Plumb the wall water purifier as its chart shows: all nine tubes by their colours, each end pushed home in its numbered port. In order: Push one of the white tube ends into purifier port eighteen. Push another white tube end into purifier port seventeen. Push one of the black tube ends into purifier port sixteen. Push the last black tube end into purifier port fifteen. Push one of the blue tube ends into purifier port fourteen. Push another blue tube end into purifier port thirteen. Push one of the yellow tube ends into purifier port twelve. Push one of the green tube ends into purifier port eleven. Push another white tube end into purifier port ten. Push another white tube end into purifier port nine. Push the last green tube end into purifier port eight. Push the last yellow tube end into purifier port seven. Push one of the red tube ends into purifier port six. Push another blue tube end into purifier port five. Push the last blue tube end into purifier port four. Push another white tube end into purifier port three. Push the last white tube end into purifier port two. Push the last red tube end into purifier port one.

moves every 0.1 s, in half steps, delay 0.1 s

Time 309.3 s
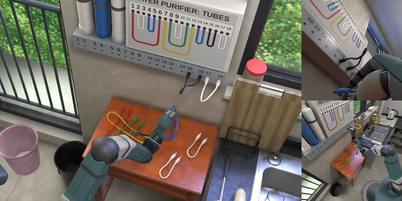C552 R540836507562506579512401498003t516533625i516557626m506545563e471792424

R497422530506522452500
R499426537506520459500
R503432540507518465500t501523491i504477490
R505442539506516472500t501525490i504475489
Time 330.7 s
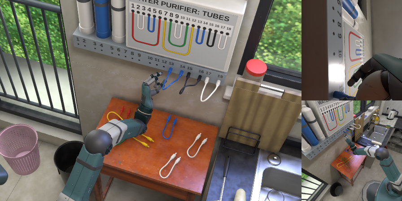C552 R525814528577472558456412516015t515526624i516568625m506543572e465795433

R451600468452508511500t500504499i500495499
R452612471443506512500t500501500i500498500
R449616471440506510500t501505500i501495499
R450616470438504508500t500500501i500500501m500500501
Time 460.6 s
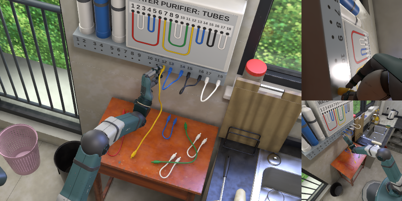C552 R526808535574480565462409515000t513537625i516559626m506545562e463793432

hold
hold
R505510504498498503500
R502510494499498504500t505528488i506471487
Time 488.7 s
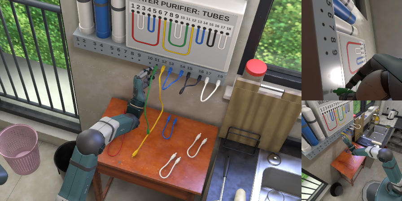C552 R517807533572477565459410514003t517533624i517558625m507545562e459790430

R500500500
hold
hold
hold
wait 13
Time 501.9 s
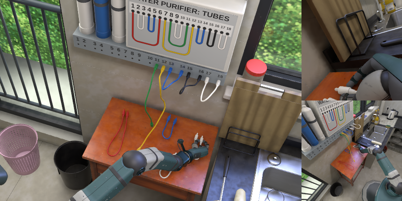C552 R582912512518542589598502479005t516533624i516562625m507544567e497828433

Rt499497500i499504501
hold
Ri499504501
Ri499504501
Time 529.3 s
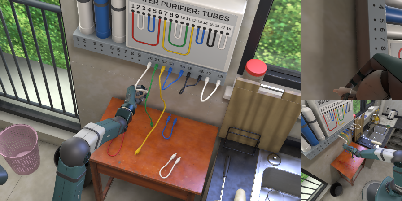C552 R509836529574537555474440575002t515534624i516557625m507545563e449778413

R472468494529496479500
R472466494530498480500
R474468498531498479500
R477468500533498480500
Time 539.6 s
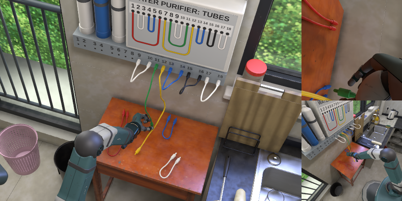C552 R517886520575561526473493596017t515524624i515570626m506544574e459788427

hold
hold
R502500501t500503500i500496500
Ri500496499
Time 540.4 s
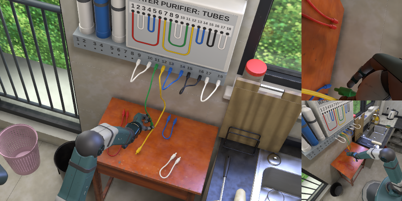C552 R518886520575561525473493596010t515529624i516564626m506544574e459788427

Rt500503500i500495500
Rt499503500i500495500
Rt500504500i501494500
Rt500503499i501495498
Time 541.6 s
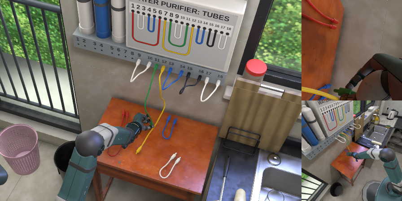C552 R518886520575561525473493596003t515533624i516557625m507544568e459788427

Rt502519494m500500497
hold
Rt502522492i504478491m500500497
R493488500505498496500t503526490i505475489m500500497
R484474498512496491500i505474488m500501498
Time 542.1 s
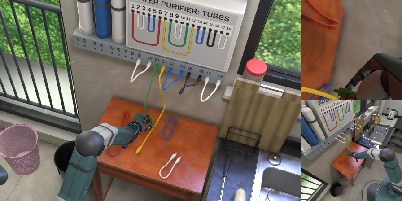C552 R517885520575560526473492596003t515533624i516556626m507544564e459788427

R474454498521494486500t503527490
R465440496529494485500
R455420496540494483500
R450406497549492482500
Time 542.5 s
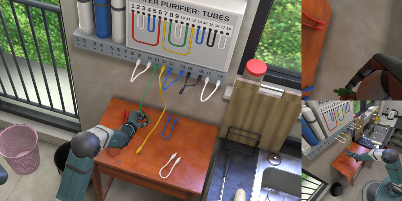C552 R511872520580545540468476592003t515533624i516556626m507545563e455784423

R444392501556492479500
R444386508563490477500
R447382517565490477500
R451382528567488478500
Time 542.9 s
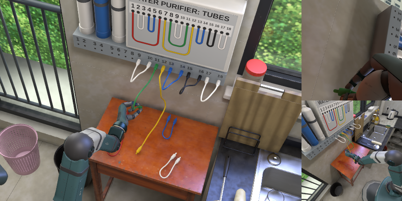C552 R501851522581517556458451576003t515533624i516556626m507545563e451782421

R457382540567488478500
R463384549567488481500
R467392553565488481500
R471402551558490484500
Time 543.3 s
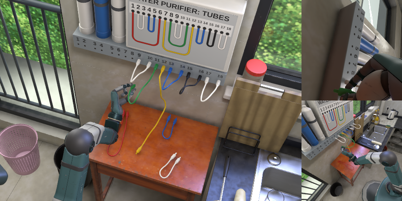C552 R493826530576479561445430545003t515533624i516556626m507545563e451786428

R477418547548492486500
R483434542536494489500
R492456534520496493500
R498474529
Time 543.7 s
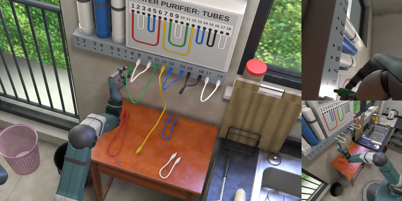C552 R489808539570454554436426519003t515533624i516556626m507545563e452794438

R500488517
R500494507500500500500
hold
hold
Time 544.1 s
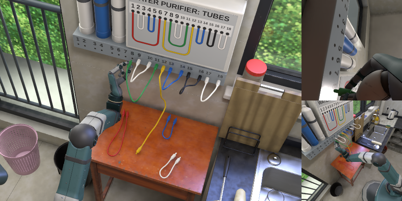C552 R490807542570453554436426518003t515533625i516556626m507545563e452795439

hold
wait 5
R502502504499498502500
R501502508498496503500
R502502511
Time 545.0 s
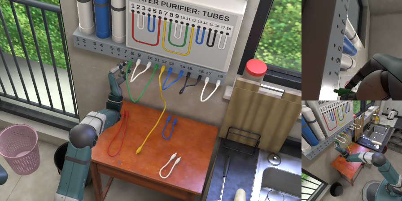C552 R490807542570453554436425518003t515533625i516556626m507545563e452795439

R503502510497502500500
R502502507
R500502503498502499500
hold
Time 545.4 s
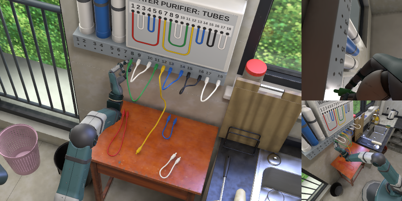C552 R490807544570455555436425519003t515533625i516556626m507545563e452795440

R500500500
hold
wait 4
R499500502502498501500
R501500506
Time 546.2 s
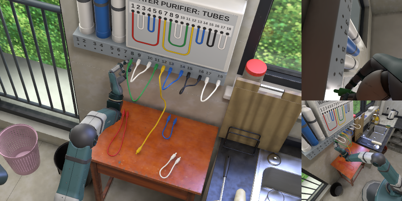C552 R490807544570455555436425520003t515533625i516556626m507545563e452795440

R503500512500502500500
R505500514
R505500514
R503502510500500500500
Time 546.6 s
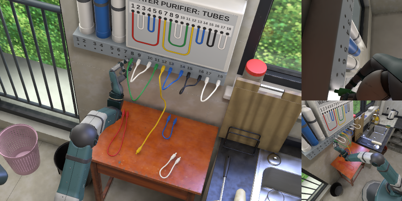C552 R491807546570454555436426519003t514533625i516556626m507545563e452797441

hold
R502502504
hold
hold
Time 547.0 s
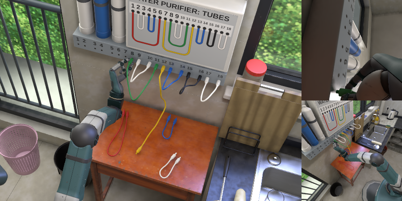C552 R491807546570454555436426519003t514533624i516556626m507545563e452797442

R505502506500496503500
R507502510501494506500t506533484i506468482
R509504514t507535483i507467481
R508506516t507535483i507466481
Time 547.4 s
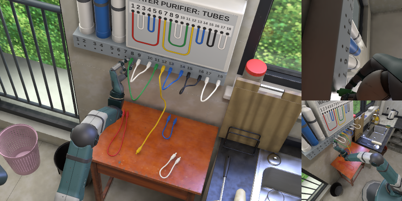C552 R491807547569455556437424517002t514533624i516556626m507545563e453798442

R508506519
R511506518
R512508517
R510508513
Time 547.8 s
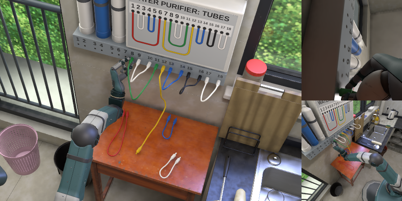C552 R492808549569455556437424517002t513534624i516557626m507545563e453799443

hold
hold
hold
R506506502498496503500
R503506492498494506500t505526489i506472486
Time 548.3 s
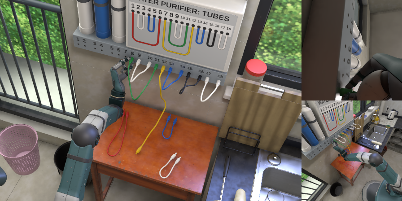C552 R492808549569454556437424516001t513535624i516557626m507545563e453800444

R503506492499496504500t501509498i502490497
Rt499499500i500501500
R504504495t499497500i500503500
Rt499495499i499503499
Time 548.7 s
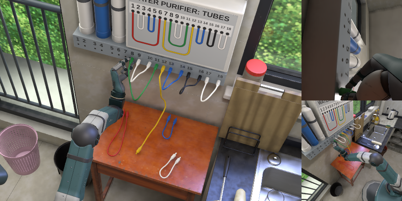C552 R492808548569456558438423515004t514534624i516561627m507545563e453798443

Rt500491500i499507498m500498503
Rt501495500m500499503
Rm500499507
R498500499t501499500i500501500m500500504
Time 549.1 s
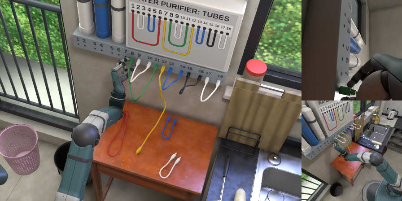C552 R492809547569456558439423515013t513527624i515567625m507544565e453798442

R490506493500496503500t501500501
R479514481500494503500t501499501m500500505
R467522465498494503500
R460528450492496501500m500499503
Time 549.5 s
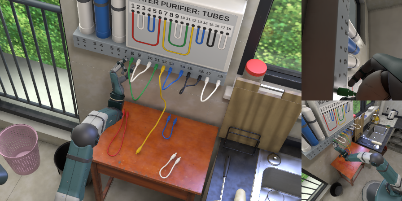C552 R490810546568457560439422513014t514526625i515568625m507543570e453797442

R463532427475498506500m499500502
R467536405459500511500
R468536383448498516500
R471540375440498520500
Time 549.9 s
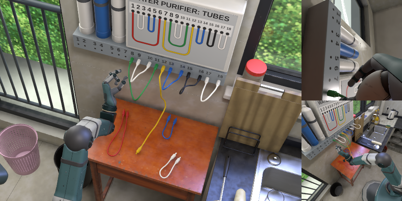C552 R481818529569475568443423528015t515526625i515568625m506543574e446782424

R476544376436500522500
R483548384436502522500
R493554404435502523500
R502560428433504525500
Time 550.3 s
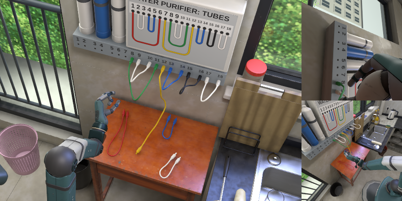C552 R476827508570510571453432556015t515526625i515568625m506543574e438772398

R513564452432506526500
R522568471434508528500
R532572491434508528500
R536576505434510528500
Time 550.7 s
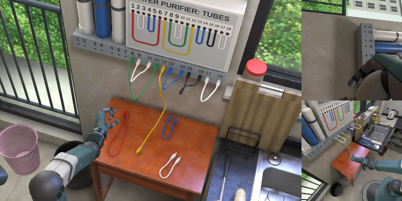C552 R478842497566552554466457584015t515526625i515568625m506543574e432771378

R544580515435510529500
R546582522437512530500
R546584525437512530500
R548586526438510528500
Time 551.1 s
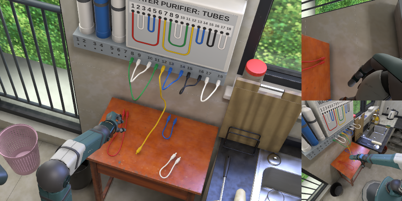C552 R485859498555581519478492597015t515526625i515568625m506543574e437771391

R548586526438510528500
R546588525438510528500
R542584524444510528500
R537578523448508526500
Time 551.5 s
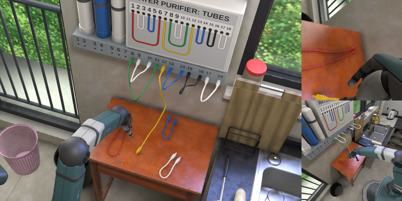C552 R494877501536591477483530594015t515526625i515568625m506543574e450779417

R530566520456506522500
R522554517465506516500
R516538512476504512500
R512526507484502508500
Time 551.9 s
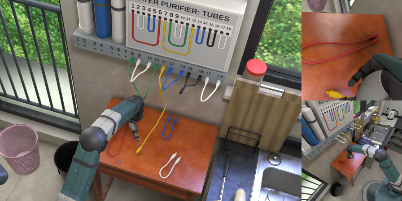C552 R500891504519583448480556581015t515526625i515568625m506543574e462797437

R508514503492502504500
hold
R500500500500500500500
hold
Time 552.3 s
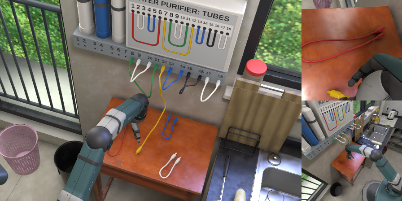C552 R502895505515579441479561577015t515526625i515568625m506543574e465803442

R500502500
R501510496503494500500
R502524491504490498500
R504538488508494496500
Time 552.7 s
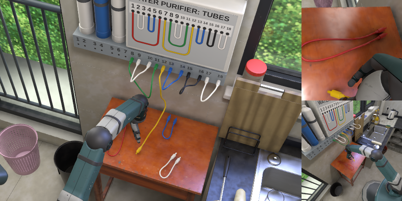C552 R502896505517580442477560577015t515526625i515568625m506543574e465803442

R508546486508500496500
R508540483505502496500
R508532483
R505526486501502498500
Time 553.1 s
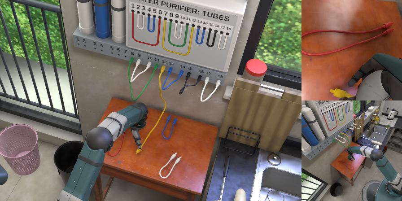C552 R503905502519582446478558579015t515526625i515568625m506543574e466802441

R504520488
R503512492500502500500
hold
hold
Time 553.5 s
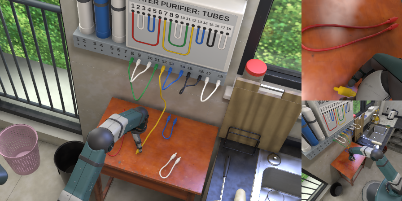C552 R504908500519582446479557579015t515526625i515568625m506543574e467803440

hold
Rt500506500i500496501
hold
Rt500506500i500495500
Rt500506500i500493500
Rt500506500i501493500
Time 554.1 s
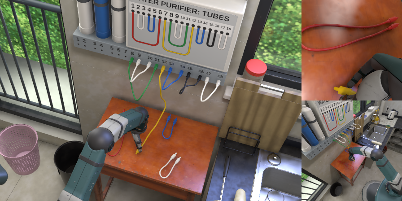C552 R504908500519582446479557579007t515531625i515564626m506543574e467803440

Rt500506500i501494500
Rt501505498i501494498m500500499
Rt501511495i502488495m500500497
Rt502518493i503482493
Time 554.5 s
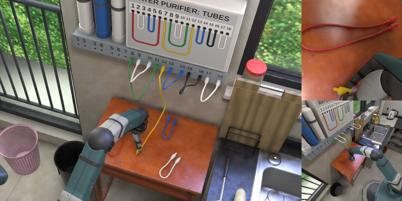C552 R504908500519582446479557579002t515534625i516560626m506543574e467803440

Rt502519493i503482493m501500497
Rt502519493m501500497
Rm500500497
R500494500500496500500m500500497
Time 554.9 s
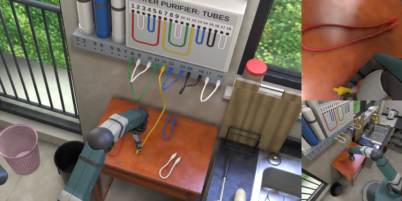C552 R504908500519582446479557579001t515535624i516559626m507544570e467803440

R498488499500490500500m500500497
R498480499500490500500
R498476499500494500500m500500497
R500474500
